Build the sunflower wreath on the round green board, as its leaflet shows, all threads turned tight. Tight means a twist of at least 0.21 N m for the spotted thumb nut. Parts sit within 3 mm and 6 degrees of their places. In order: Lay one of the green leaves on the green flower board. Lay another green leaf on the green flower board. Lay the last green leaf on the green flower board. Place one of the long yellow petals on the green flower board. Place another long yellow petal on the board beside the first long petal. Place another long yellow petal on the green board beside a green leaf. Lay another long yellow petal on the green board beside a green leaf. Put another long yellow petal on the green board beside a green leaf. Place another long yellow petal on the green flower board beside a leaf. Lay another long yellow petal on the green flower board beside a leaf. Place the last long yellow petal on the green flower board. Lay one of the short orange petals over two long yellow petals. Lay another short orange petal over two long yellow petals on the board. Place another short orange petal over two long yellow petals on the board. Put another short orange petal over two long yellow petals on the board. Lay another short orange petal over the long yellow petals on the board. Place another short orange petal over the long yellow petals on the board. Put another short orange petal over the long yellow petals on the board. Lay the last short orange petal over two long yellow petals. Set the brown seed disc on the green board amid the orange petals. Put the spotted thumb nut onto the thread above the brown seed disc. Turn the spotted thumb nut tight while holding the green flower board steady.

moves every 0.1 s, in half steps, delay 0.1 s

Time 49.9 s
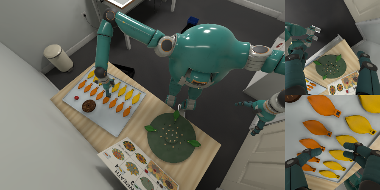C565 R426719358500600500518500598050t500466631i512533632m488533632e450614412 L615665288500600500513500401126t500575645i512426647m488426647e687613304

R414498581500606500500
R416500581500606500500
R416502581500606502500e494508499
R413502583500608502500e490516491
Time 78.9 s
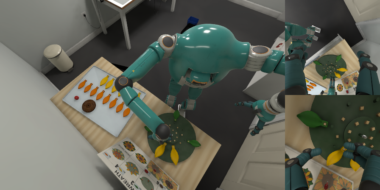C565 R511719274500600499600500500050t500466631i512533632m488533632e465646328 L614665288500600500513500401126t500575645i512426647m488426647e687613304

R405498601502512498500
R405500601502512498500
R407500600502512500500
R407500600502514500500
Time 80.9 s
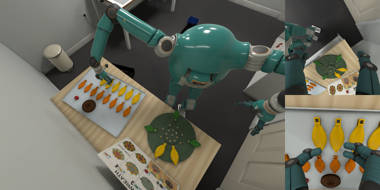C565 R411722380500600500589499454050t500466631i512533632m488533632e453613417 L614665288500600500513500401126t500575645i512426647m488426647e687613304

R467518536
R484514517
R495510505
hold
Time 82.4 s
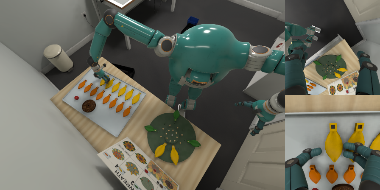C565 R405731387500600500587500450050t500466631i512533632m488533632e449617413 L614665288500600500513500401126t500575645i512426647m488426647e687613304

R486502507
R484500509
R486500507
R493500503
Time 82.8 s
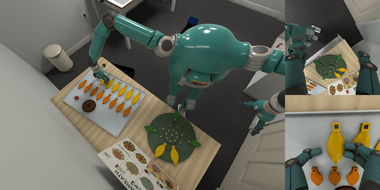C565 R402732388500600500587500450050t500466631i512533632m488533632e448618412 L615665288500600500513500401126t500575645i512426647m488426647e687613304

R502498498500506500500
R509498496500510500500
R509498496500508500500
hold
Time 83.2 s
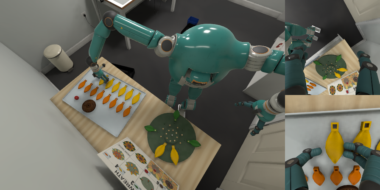C565 R403732388500600500585500447050t500466631i512533632m488533632e448618412 L615665288500600500513500401126t500575645i512426647m488426647e687613304

hold
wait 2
R502502498500502500500
R504504499
R504510499500502500500
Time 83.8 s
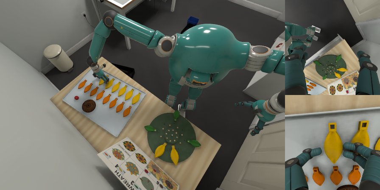C565 R403732388500600500584500445050t500466631i512533632m488533632e448618412 L615665288500600500513500401126t500575645i512426647m488426647e687613304

R502516500
R500514500
hold
hold
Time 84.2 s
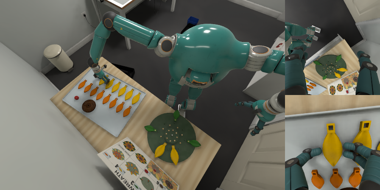C565 R404734388500600500583500445050t500466631i512533632m488533632e447619410 L615665288500600500513500401126t500575645i512426647m488426647e687613304

Rt500504498i500496499m500496499
Rt500505498i500495499m500495499
hold
Rt500498501i500495500m500499500
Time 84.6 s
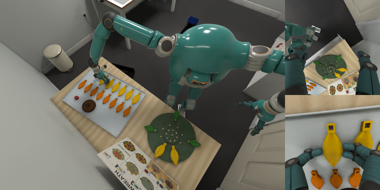C565 R404734387500600500583500445044t500469630i512530631m488530631e447619410 L615665288500600500513500401126t500575645i512426647m488426647e687613304

Rt500497501i500495500
Rt500503500i500500499
Rt500507498i500500499m500498499
Rt500508498i500499499m500497499
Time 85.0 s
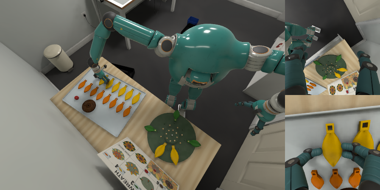C565 R404734388500600500583500445043t500469630i512528631m488530631e447619410 L615665288500600500513500401126t500575645i512426647m488426647e687613304

hold
Rt500504499i500497499m500496499
hold
hold
R500490500
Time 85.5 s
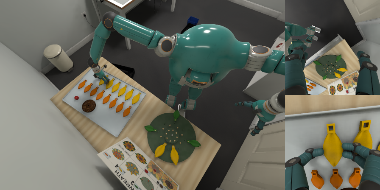C565 R404734388500600500583500445041t500471629i512529630m488530631e447619410 L615665288500600500513500401126t500575645i512426647m488426647e687613304

R503474497
R511458486
R524448468e520478529
R542452440500492500500e515482522
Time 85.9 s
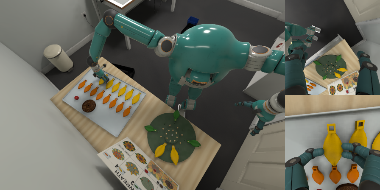C565 R405729386500600500583500445040t500472629i512528630m488529630e449616413 L614665288500600500513500401126t500575645i512426647m488426647e687613304

R559464413500482498500e507488506
R574480394500474498500e497498487
R582494385500470500500e486510472
R587500380500470500500e478518462
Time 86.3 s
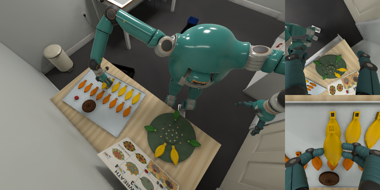C565 R416721370500600500589500455040t500472629i512528630m488529630e451614415 L615665288500600500513500401126t500575645i512426647m488426647e687613304

R588500383500470498500e474526453
R592504384500468498500
R594502384498468498500
R593500388498470500500
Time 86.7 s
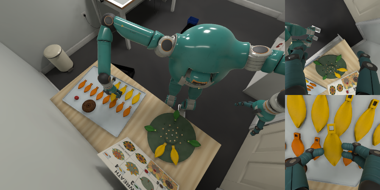C565 R436721345500600501597500477040t500472629i512528630m488529630e446619404 L615665288500600500513500401126t500575645i512426647m488426647e687613304

R597500391500470500500
R600502394500468500500
R602502394498468498500
R606502397498468498500e506540384
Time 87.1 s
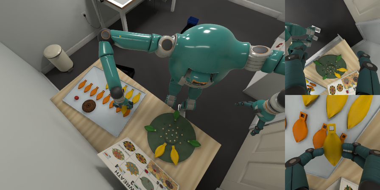C565 R456721321500600500600500499040t500472629i512528630m488529630e441628386 L614665288500600500513500401126t500575645i512426647m488426647e687613304

R609500402500468500500
R612498405500468502500
R616502407500470500500
R615500411498470500500
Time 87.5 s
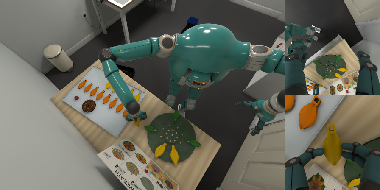C565 R480721300500600500597500523040t500472629i512528630m488529630e444637361 L615665288500600500513500401126t500575645i512426647m488426647e687613304

R618500414498468500500e563526385
R622500417500468500500
R623500419500470500500
R622492423498470498500
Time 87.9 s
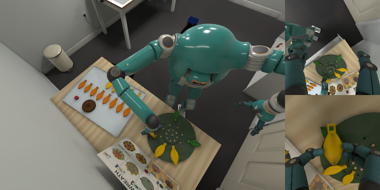C565 R505721281500600500589500545040t500472629i512528630m488529630e458643336 L614665288500600500513500401126t500575645i512426647m488426647e687613304

R622488425498470498500
R621504429500470500500
R618526433500472502500
R608532439498474500500
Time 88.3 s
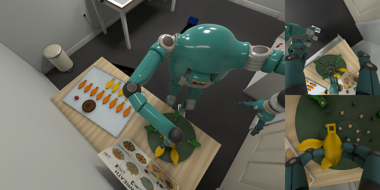C565 R531720265500600500577499563040t500472629i512528630m488529630e479648318 L614665288500600500513500401126t500575645i512426647m488426647e687613304

R596528446498478500500
R571522461
R547518476
R522512486498500500500
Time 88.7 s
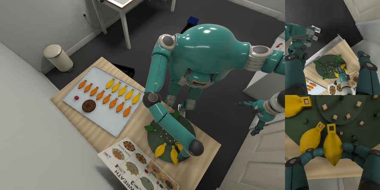C565 R552726254500600501567500574040t500472629i512528630m488529630e502653309 L615665288500600500513500401126t500575645i512426647m488426647e687613304

R505510495
hold
hold
R500500500
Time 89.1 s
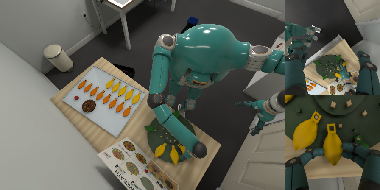C565 R555728253500600500567500574040t500472629i512528630m488529630e506655308 L614665288500600500513500401126t500575645i512426647m488426647e687613304

hold
hold
R508500510497498497500
R515500522494498492500
R515502522494498492500
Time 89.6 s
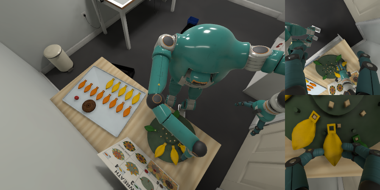C565 R556728254501600498566500575040t500472629i512528630m488529630e505655308 L615665288500600500513500401126t500575645i512426647m488426647e687613304

R509504516495498495500
R506508508
R502510500
R502508500
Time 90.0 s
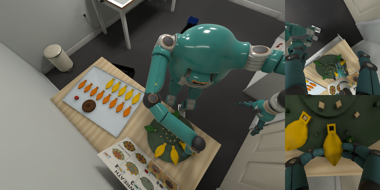C565 R558730257505600495565500576040t500472629i512528630m488529630e501655309 L615665288500600500513500401126t500575645i512426647m488426647e687613304

R500506502
R498506502i500498501
R497506497
R498506498500500498500
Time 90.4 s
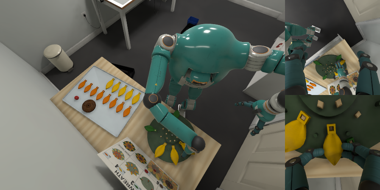C565 R558731257505600496565500576040t500472629i512528630m488529631e501656309 L615665288500600500513500401126t500575645i512426647m488426647e687613304

R502506500
hold
hold
R502502500t500502499i500499500m500498499
R502500500t500501500i500500501m500501500
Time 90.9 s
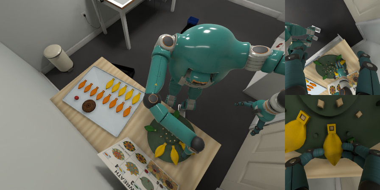C565 R558731257506600496565499576040t500472629i512528630m488529631e501657310 L614665288500600500513500401126t500575645i512426647m488426647e687613304

Rt500498500i500502500m500502500
Rt500497500i500503500m500503500
R500500500t500496500i500505501m500503501
Ri500504501
Ri500504501
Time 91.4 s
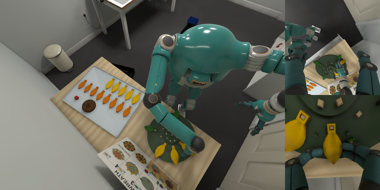C565 R558731257506600496565499576045t500468630i512529630m488532631e501657309 L615665288500600500513500401126t500575645i512426647m488426647e687613304

R500498500500500502500t500499501i500504502m500501501
R502486500505500507500i500505502
R502474502508500510500
R492458508506500508500
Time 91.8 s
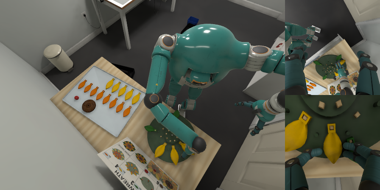C565 R558729257502600498565500576049t500467630i512533632m488533632e502656309 L614665288500600500513500401126t500575645i512426647m488426647e687613304

R474452523t500499501i500499500e466462505
R445456545500510500500
R421470568502520500500t500499500
R405486583502526500500
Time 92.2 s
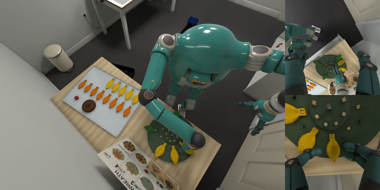C565 R550720264500600499569500572050t500466631i512533632m488533632e495648310 L615665288500600500513500401126t500575645i512426647m488426647e687613304

R395494591502530500500
R392500596502534500500
R392500594502534500500
R392500594500534500500
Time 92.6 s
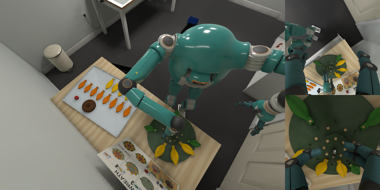C565 R527719283500600500583500555050t500466631i512533632m488533632e470645324 L614665288500600500513500401126t500575645i512426647m488426647e687613304

R392500594500532500500e410474607
R392502594502532500500e423468614
R392502594502532500500
R392500594502532500500
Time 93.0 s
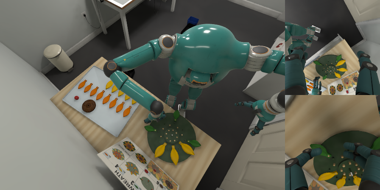C565 R504719303500600499594500533050t500466631i512533632m488533632e451640347 L614665288500600500513500401126t500575645i512426647m488426647e687613304

R392500596502534500500
R392498594502534500500
R392500594502532500500
R390500594500532500500
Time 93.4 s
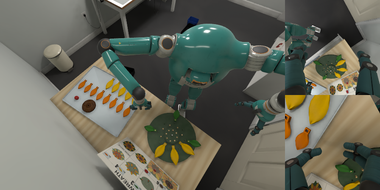C565 R481719323500600500600500509050t500466631i512533632m488533632e442631376 L614665288500600500513500401126t500575645i512426647m488426647e687613304

R390498594500532500500
R390498594500534500500
R392500594500534500500e535456596
R392500594502532502500
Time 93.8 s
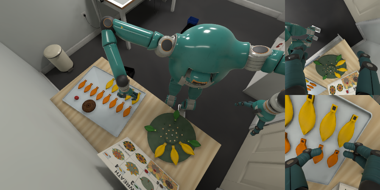C565 R458719343501600500599499485050t500466631i512533632m488533632e445619402 L615665288500600500513500401126t500575645i512426647m488426647e687613304

R395500593502532502500
R392506594500532500500
R395514591500532500500
R405520585500528502500e508498518
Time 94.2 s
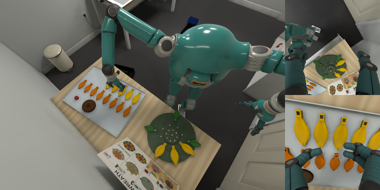C565 R435720364501600500592499462050t500466631i512533632m488533632e452612416 L615665288500600500513500401126t500575645i512426647m488426647e687613304

R420522572502522502500e500508510
R441520550502512500500
R461518534
R480512514
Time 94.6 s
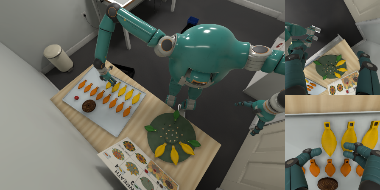C565 R419724377501600500586500450050t500466631i512533632m488533632e453613419 L614665288500600500513500401126t500575645i512426647m488426647e687613304

R493508505500500502500
R500504500
R502502500
hold
